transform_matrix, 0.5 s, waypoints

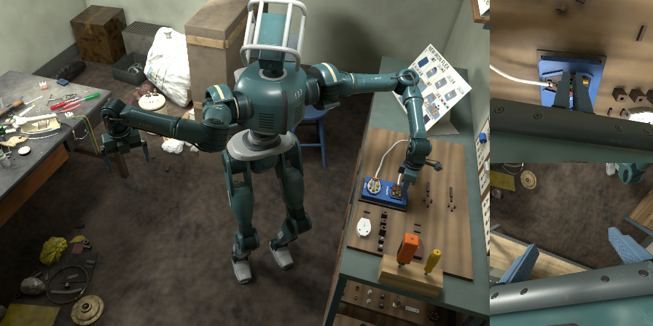R 164 -571 345, 0 0 -100, 0 100 0, 110. L 409 420 87, 1 0 -100, 67 -74 1, 7. Base. Camera 1193 -546 1253, -68 25 -69, 35 94 0
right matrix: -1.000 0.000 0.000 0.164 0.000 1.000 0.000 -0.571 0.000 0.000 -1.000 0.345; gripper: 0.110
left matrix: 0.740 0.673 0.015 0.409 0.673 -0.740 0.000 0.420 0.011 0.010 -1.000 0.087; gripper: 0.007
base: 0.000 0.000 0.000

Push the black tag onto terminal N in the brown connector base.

left matrix: 0.886 0.464 0.017 0.407 0.464 -0.886 0.001 0.414 0.015 0.007 -1.000 0.087; gripper: 0.000
